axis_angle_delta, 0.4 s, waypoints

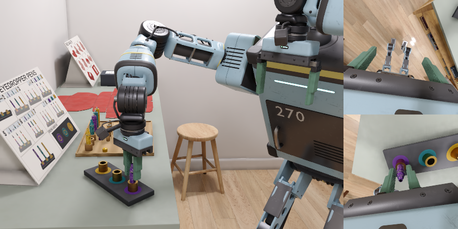R 555 -268 71, 1 0 -100, -1 -100 0, 27. L 363 41 326, 0 0 -100, 0 -100 0, 110. Base. Camera 1083 393 526, -68 -66 -32, -71 71 2

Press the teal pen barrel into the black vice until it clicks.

right position: -0.1 -0.3 4.1; rotation: -0.99 -0.03 0.14 0.1
base: 0.0 0.0 0.0
